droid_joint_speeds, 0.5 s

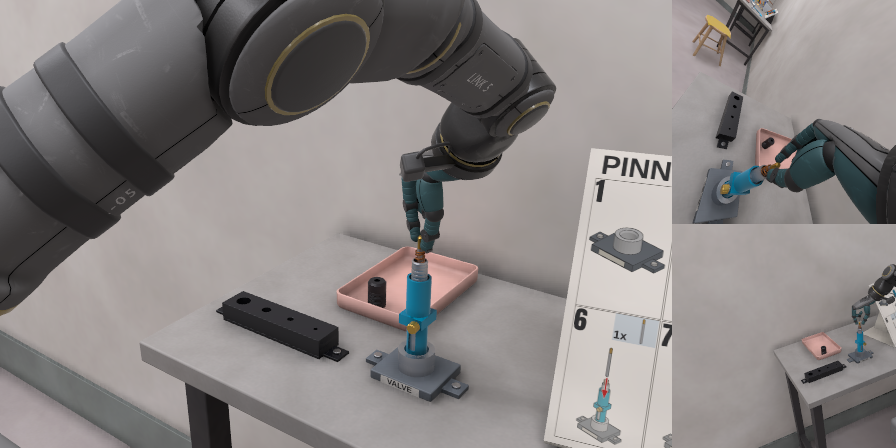R joints 43 50 45 77 7 48 -75, 589 -15 976, 4 6 -100, 56 83 7, 5, tips 12 27 105, 13 51 106, 5 37 61. Torso joints 577. Base. Camera -23 -360 1284, 74 55 -39, 59 -80 -1

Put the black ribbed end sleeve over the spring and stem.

[-0.01, -0.17, 0.03, -0.13, 0.03, 0.24, 0.13, 0.90, 0.000, 0.002, 0.000, 0.000, -0.003, -0.002, 0.000, 0.000, 0.002, 0.000, 0.000, 0.000, 0.000]
